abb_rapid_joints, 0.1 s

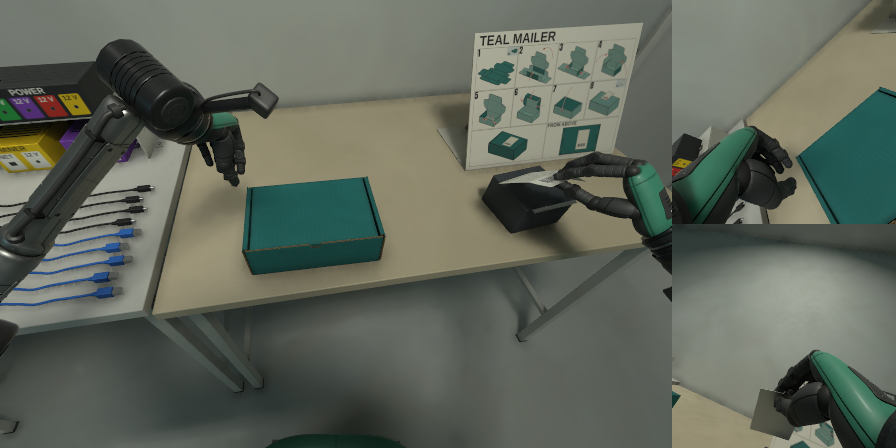R joints -2 33 25 95 136 -52 -81, 508 -369 955, 70 61 -37, 40 9 91, 0, tips 15 41 124, 21 52 125, 4 54 125, -12 52 122, -27 51 110. L joints 49 37 -33 117 32 -98 44, 527 167 952, 0 1 -100, -100 -5 0, 13, tips 15 -33 124, 21 -60 125, 4 -61 125, -12 -61 121, -27 -63 110. Torso joints 232. Base. Head 0 42. Camera 142 0 1279, 64 0 -77, 0 -100 0
T_ROB_R: MoveAbsJ [-2.3,32.5,25.4,94.7,136.5,-52.2,-80.5], vmax, fine, tool0;
T_ROB_R: g_MoveTo 0.0;
T_ROB_R: Set_thumb [15.2,40.6,123.6];
T_ROB_R: Set_index [21.0,51.9,125.0];
T_ROB_R: Set_middle [4.1,53.9,124.7];
T_ROB_R: Set_ring [-11.9,52.0,121.6];
T_ROB_R: Set_little [-27.2,50.5,109.5];
T_ROB_L: MoveAbsJ [48.8,37.3,-33.4,117.4,31.5,-98.0,44.0], vmax, fine, tool0;
T_ROB_L: g_MoveTo 12.6;
T_ROB_L: Set_thumb [15.3,-32.8,124.1];
T_ROB_L: Set_index [21.0,-60.4,125.4];
T_ROB_L: Set_middle [3.9,-60.5,124.9];
T_ROB_L: Set_ring [-12.3,-61.4,121.4];
T_ROB_L: Set_little [-27.1,-63.5,109.6];
Set_torso [232.4];
Set_base [0.0,0.0,0.0];
Set_head [0.0,42.1];

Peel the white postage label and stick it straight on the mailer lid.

T_ROB_R: MoveAbsJ [-5.3,29.3,22.2,103.3,133.6,-44.6,-80.4], vmax, fine, tool0;
T_ROB_R: Set_thumb [16.1,44.8,122.3];
T_ROB_R: Set_index [20.5,47.5,123.3];
T_ROB_R: Set_middle [4.2,52.1,123.9];
T_ROB_R: Set_ring [-11.9,51.8,121.6];
T_ROB_R: Set_little [-27.3,50.5,109.5];
T_ROB_L: MoveAbsJ [48.9,37.3,-33.3,117.5,31.6,-98.1,44.0], vmax, fine, tool0;
T_ROB_L: g_MoveTo 12.5;
T_ROB_L: Set_thumb [15.4,-32.6,124.2];
T_ROB_L: Set_index [21.0,-60.6,125.5];
T_ROB_L: Set_middle [3.9,-61.0,125.1];
T_ROB_L: Set_little [-27.2,-63.4,109.7];
Set_head [0.1,42.1];
